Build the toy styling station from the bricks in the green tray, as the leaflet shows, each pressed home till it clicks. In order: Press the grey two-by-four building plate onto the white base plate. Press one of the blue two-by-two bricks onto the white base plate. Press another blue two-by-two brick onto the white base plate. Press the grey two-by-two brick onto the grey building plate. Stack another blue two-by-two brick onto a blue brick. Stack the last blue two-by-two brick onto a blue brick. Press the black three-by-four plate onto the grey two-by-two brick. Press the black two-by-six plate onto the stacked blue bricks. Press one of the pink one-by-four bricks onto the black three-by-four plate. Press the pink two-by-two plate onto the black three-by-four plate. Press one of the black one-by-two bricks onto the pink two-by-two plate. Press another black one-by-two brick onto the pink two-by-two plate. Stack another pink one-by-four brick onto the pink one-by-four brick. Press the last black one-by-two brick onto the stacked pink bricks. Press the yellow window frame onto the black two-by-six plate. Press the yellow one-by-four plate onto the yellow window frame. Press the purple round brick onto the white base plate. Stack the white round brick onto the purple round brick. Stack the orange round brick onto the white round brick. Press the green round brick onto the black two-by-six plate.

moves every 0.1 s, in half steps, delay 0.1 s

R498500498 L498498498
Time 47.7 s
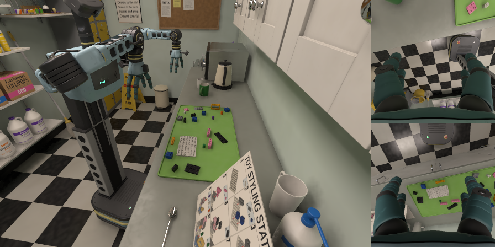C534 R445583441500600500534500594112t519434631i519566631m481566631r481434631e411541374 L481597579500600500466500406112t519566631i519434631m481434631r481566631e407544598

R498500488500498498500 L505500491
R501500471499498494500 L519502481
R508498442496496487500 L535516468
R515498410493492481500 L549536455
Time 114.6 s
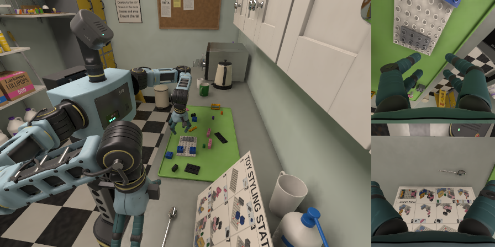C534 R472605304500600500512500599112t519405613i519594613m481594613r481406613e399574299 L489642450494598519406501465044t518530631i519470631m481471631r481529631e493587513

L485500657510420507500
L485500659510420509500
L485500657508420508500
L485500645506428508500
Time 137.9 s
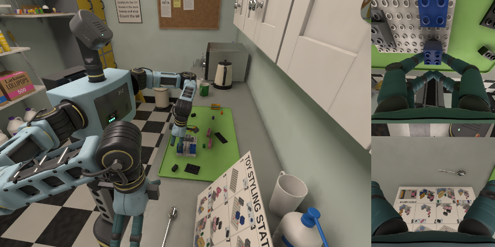C534 R472605304500600500512500599112t519405613i519594613m481594613r481406613e399574299 L486647420483598504490503401025t518520630i519479631m481495626r481506626e500591494

L498504504t500484495i500526489m500511494r500488494
L498500504t500494498i500509497m500504498r500496498
L500498504t500501500i500499500m500499500r500501500
Lt500503500i500497500m500497500r500503500
L498496504t500505500i500495500m500495500r500505500
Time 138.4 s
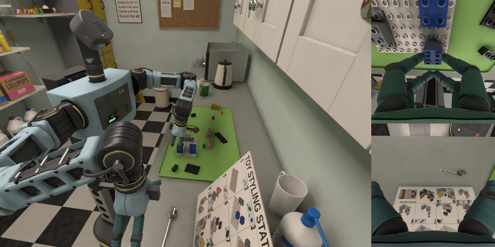C534 R472605304500600500512500599112t519405613i519594613m481594613r481406613e399575299 L486647420483598504490503401029t518522630i519477631m481493626r481508627e500591494

L498492504t500508500i500492500m500485503r500515503
L498476502t500508501i500495500m500483504r500516504
L498462502t500503501i500498500m500484504r500515504
L498466502
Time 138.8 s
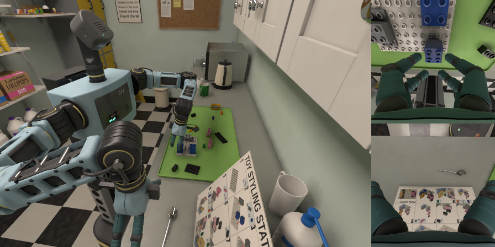C534 R472605304500600500512500599112t519405613i519594613m481594613r481406613e399574299 L486644420482598504490502401043t518530631i519471631m481481629r481520629e500591494

L498480502t500498500m500494501r500506501
hold
L500498502
hold
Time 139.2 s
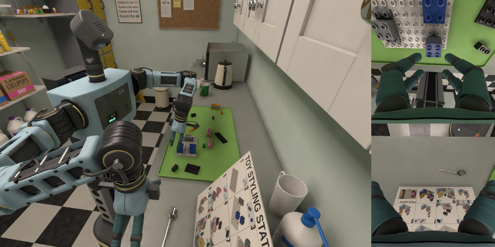C534 R472605304500600500512500599112t519405613i519594613m481594613r481406613e399574299 L486641420482598504490503401041t518528631i519471631m481473631r481528631e500589494

hold
Lt500502501i500499501m500497501r500502501
Lt500511503i500489503m500488503r500512503
Lt500523503i500476503m500475503r500525503
Lt501532500i500469500m500467500r500532500
Li500471497m500472498r500529497
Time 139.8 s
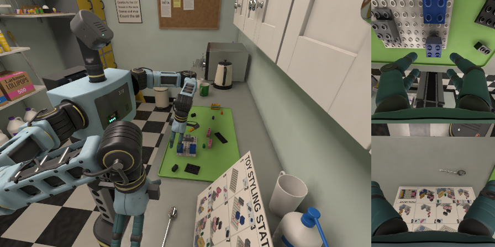C534 R472605304500600500512500599112t519405613i519594613m481594613r481406613e399574299 L486641420482598504490503401080t518549634i519453635m481453634r481547634e500589494

Lt500517497m500481497r500519497
hold
hold
Lt500501499
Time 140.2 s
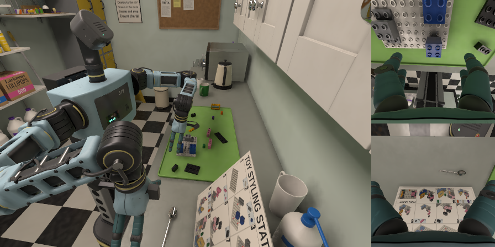C534 R472605304500600500512500599112t519405613i519594613m481594613r481406613e399574299 L486641420482598504490503401112t518566632i519435631m481435631r481566631e500589494

L500500500t500488500i500512500m500511500r500488500
L502500494498502500500t500488500
L509498486498504498500t500489500i500512500m500511500
L513498479498506496500t500490499i500511499m500510499r500491499
L520498471498506494500t500490499i500511498m500510499r500490499
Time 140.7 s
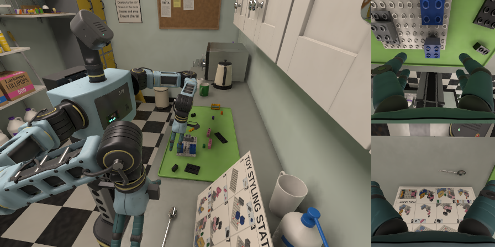C534 R472605304500600500512500599112t519405613i519594613m481594613r481406613e399574299 L487641419482598504489502401093t518554632i519446631m481445632r481555632e501589493

L522500463498508492500t500490495i500511494m500511497r500489498
L529500456496512492500t500488487i500513487m500511489r500489491e507492452
L533502446497514490500t500491489i500507491m500515485r500486485e507490446
L538504440495516488500t500495492i500505492m500506491r500495491
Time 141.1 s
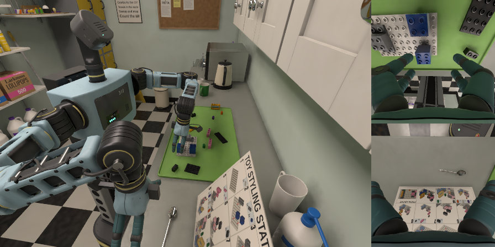C534 R472605304500600500512500599112t519405613i519594613m481594613r481406613e399574299 L491641413486599504485502401067t518541627i519459627m481457629r481544629e502589487

L540508434495516488500t500495494i500506493m500505493r500495492
L542510434495516488500t500500499i500501499m500499500r500500501
L542514434495516488500t500495498i500508498m500508498r500492498
L537518442493514488500t500498499i500502499m500503499r500497499
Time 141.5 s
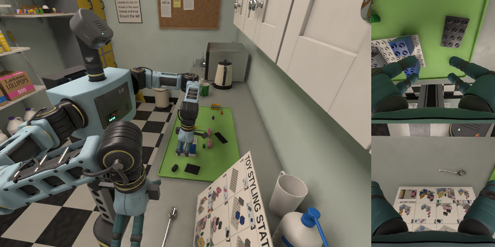C534 R472605304500600500512500599112t519405613i519594613m481594613r481406613e399574299 L498642402492600503475501403052t518534617i519466618m481465618r481536619e503587477

L533524450493514490500t500494498i500508497m500508497r500492497
L524528461494510492500t500500499i500500498m500499498r500500497
L518530473496508494500t500498499i500502499m500501499r500499499
L511528485t500502499i500497499m500497499r500502498
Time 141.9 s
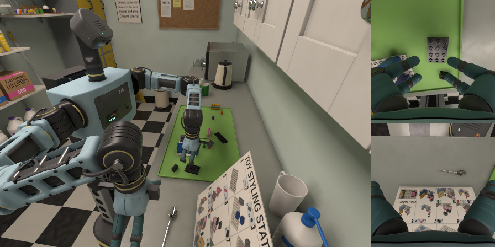C534 R472605304500600500512500599112t519405613i519594613m481594613r481406613e399574299 L504646392498600501468500405043t518530616i519471616m481471616r481530617e502588468

L504524492
L502516498
L500508502498500498500i500499500
hold
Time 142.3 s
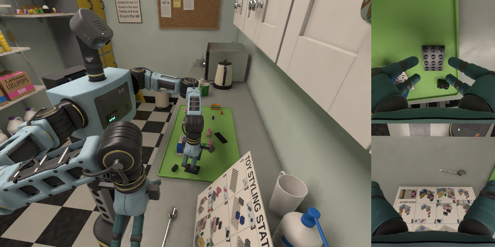C534 R472605304500600500512500599112t519405613i519594613m481594613r481406613e399574299 L506650390499600501466500406047t518531615i519468615m481468616r481532615e501590466

hold
hold
L498508502
L498518502500498500500
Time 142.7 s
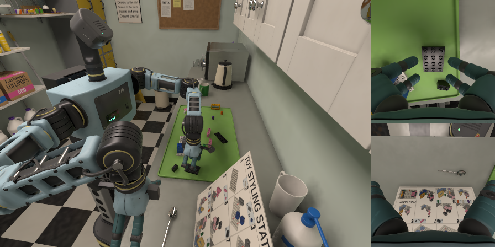C534 R472605304500600500512500599112t519405613i519594613m481594613r481406613e399574299 L506651390500600500466500406047t518531615i519468615m481468616r481532615e502590466

L498530502500496500500
L498538504
L498538504
L498530504
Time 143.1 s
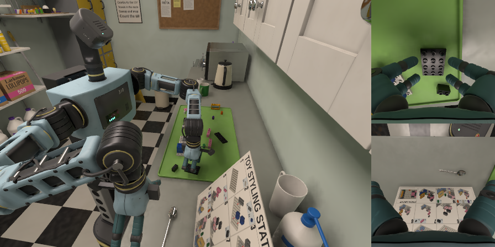C534 R472605304500600500512500599112t519405613i519594613m481594613r481406613e399574299 L506655390500600500467500405047t518531615i519468615m481468616r481532615e501592466

L498518502
L498508502
hold
Lt500501501
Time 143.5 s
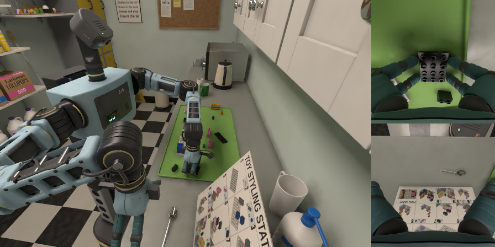C534 R472605304500600500512500599112t519405613i519594613m481594613r481406613e399574299 L505659390500600500468500405047t518531615i519468615m481468616r481532615e501594466

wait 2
Lt500491494i500510494m500510494r500490494
Lt500497499i500505499m500505499r500495499
Lt500495498i500508497m500509497r500492497
Lt500500501i500503500m500503500r500498500
Lr500498500
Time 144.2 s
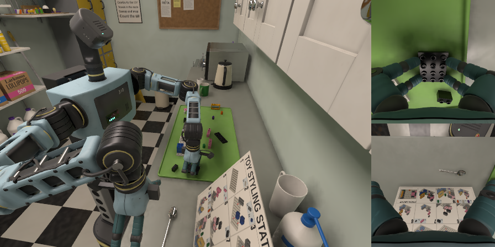C534 R472605304500600500512500599112t519405613i519594613m481594613r481406613e399574299 L505659390500600500468500405039t519527613i519473613m481473614r481527613e501594466

L500504502i500501500
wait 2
L498506502
hold
L500508502
hold
L500498502
L498480502
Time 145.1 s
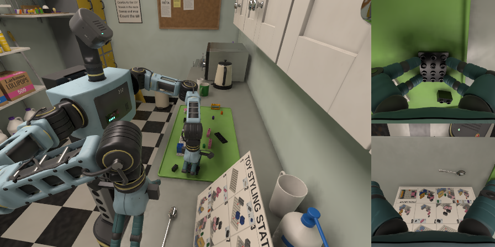C534 R472605304500600500512500599112t519405613i519594613m481594613r481406613e399574299 L505659390500600500468500405038t519527613i519473613m481473613r481527613e501594466

L497456512
L496430530500496500500t500498498i500504498m500503498r500497498
L494422566500492500500t500497498i500504498m500504498r500496498
L490432600500488500500t500499497i500500497m500499497r500501497
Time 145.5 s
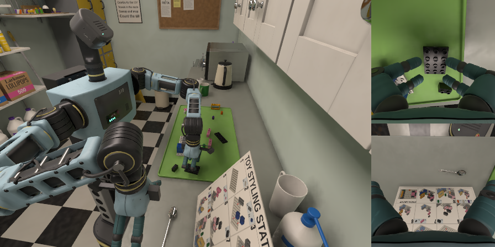C534 R472605304500600500512500599112t519405613i519594613m481594613r481406613e399574299 L505650393500600500469500405034t519526612i519476612m481476612r481524612e502590471

L493460590500490500500t500499497m500499497r500501497
L495482556t500499498i500499498m500499498r500501498
Lt500497499i500501499m500502499r500498499
Li500503498m500503499r500497499
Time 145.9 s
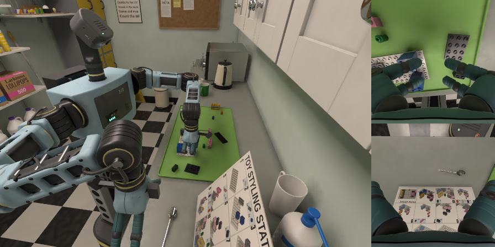C534 R472605304500600500512500599112t519405613i519594613m481594613r481406613e399574299 L504645405500600499474499404033t519524609i519475610m481475610r481525610e502588481

Lt500498498m500504498r500496498
Lt500499500i500502500m500502500r500498500
Li500501500
L498500500t500506504i500494504m500494504r500506504
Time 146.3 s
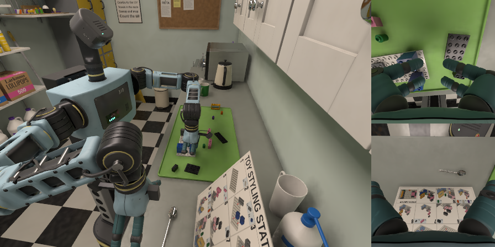C534 R472605304500600500512500599112t519405613i519594613m481594613r481406613e399574299 L504645404500600500474500404028t519522609i519478609m481478609r481522609e502588481

L501500484500502500500t500510507i500490507m500490507r500510507
L502502462500504500500i500491506
L504510436500508500500
L504518424500510500500m500497501r500503501
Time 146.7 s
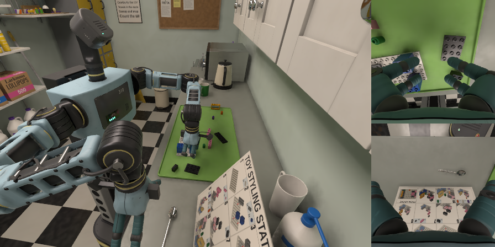C534 R472605304500600500512500599112t519405613i519594613m481594613r481406613e399574299 L505645399500600500472500404046t519532616i519469615m481469615r481531615e503588476

L504530436
L500532458
L499522482498502498500
L498510496
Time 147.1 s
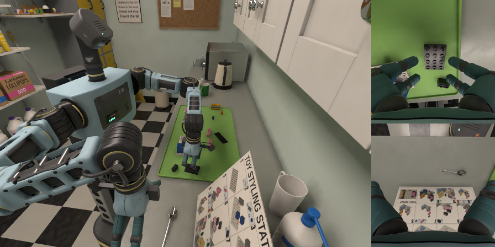C534 R472605304500600500512500599112t519405613i519594613m481594613r481406613e399574299 L505650390499600501468501405048t519532616i519468615m481468615r481532615e501590466

hold
hold
hold
L500508502
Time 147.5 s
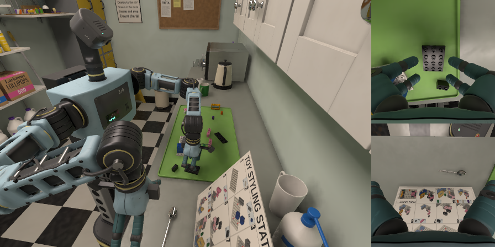C534 R472605304500600500512500599112t519405613i519594613m481594613r481406613e399574299 L505651390500600500468500405048t519532616i519468615m481468615r481532615e501590466

L500518502498500500500
L500532504
L498538504
L498536504
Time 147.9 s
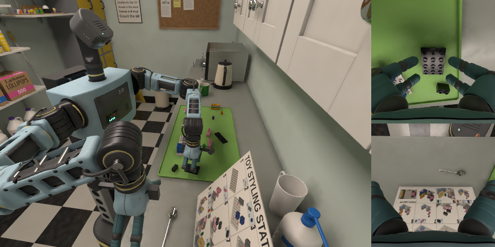C534 R472605304500600500512500599112t519405613i519594613m481594613r481406613e399574299 L505655390500600500468500405048t519532616i519468615m481468615r481532615e501593466

L498530502
hold
L498508502
hold
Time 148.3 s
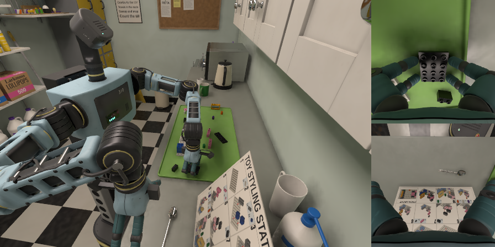C534 R472605304500600500512500599112t519405613i519594613m481594613r481406613e399574299 L505659390500600500468500405047t519532616i519468615m481468615r481532615e501594466

hold
Lt500491494i500509494m500510494r500490494
hold
Lt500499500i500502500m500502500r500498500
Lt500501502i500502501m500502501r500499501
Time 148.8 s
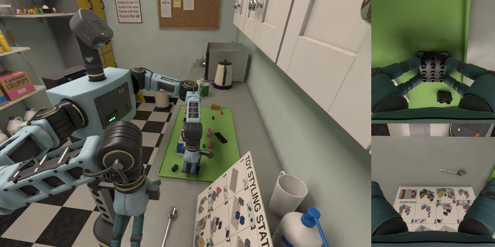C534 R472605304500600500512500599112t519405613i519594613m481594613r481406613e399574299 L505659390500600500468500405034t519525611i519475611m481475611r481525611e501594466

Lt500499499i500503498m500503498r500497498
L500504504i500504497
L500506502
Lm500503498
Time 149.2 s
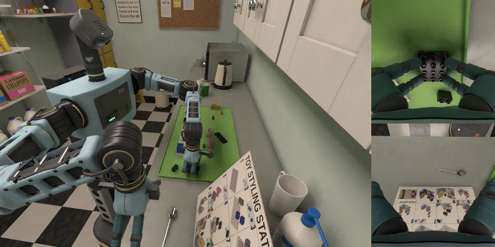C534 R472605304500600500512500599112t519405613i519594613m481594613r481406613e399574299 L505659390500600500468500405034t519525611i519475611m481475610r481525611e501594466

L500504502t500498499i500504498m500504498r500496498
Li500505498m500505498r500495498
L500506502t500497499m500506498r500494498
Li500506498r500493498
Lt500496498i500507497m500507497r500493497
Lt500495498i500508497m500508497r500492497
Lm500509497r500491497
Lt500494498i500509496m500510496r500490496
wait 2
L500504502
L500500502
L500494502
L500488502
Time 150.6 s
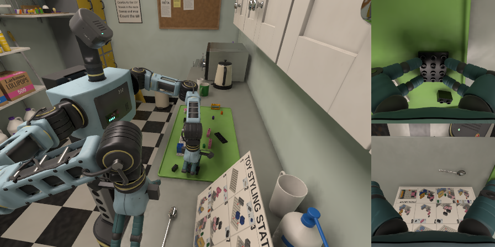C534 R472605304500600500512500599112t519405613i519594613m481594613r481406613e399574299 L505659390500600500468500405034t519525611i519475611m481475611r481525611e501594466

L498482502
L498478504
L498482504
hold
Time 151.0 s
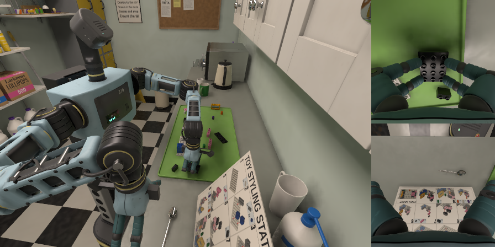C534 R472605304500600500512500599112t519405613i519594613m481594613r481406613e399574299 L505656390500600499468499405034t519525611i519475611m481475611r481525611e501593466

hold
hold
L498482508
L497464520500498500500
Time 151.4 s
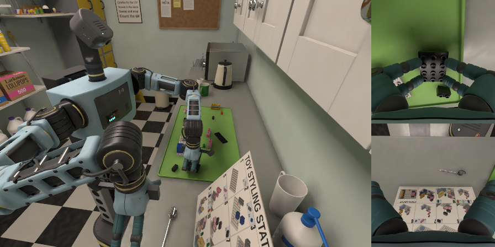C534 R472605304500600500512500599112t519405613i519594613m481594613r481406613e399574299 L505656390500600500468500405034t519525611i519475611m481475611r481525611e501593466

L495446554500494500500
L493440590500490500500
L488448630502484500500
L487462655502480502500
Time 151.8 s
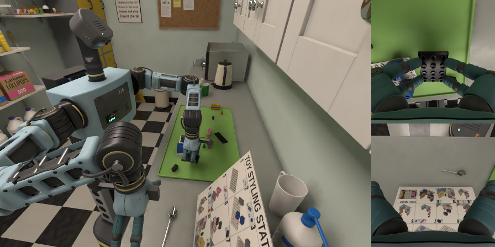C534 R472605304500600500512500599112t519405613i519594613m481594613r481406613e399574299 L504646402501600499473499404034t519525611i519475611m481475611r481525611e502589479

L484478671502478502500
L484490675502480502500
L484500667502480502500
L485508649504482502500
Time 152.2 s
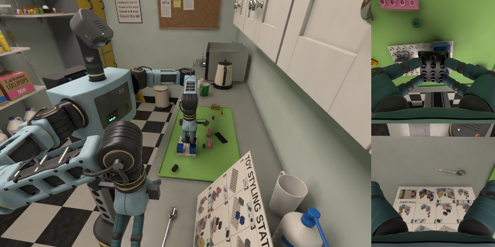C534 R472605304500600500512500599112t519405613i519594613m481594613r481406613e399574299 L502643430501600498484499401034t519525611i519475611m481475611r481525611e496587507

L490522608504486502500
L492532566
L496528530
hold
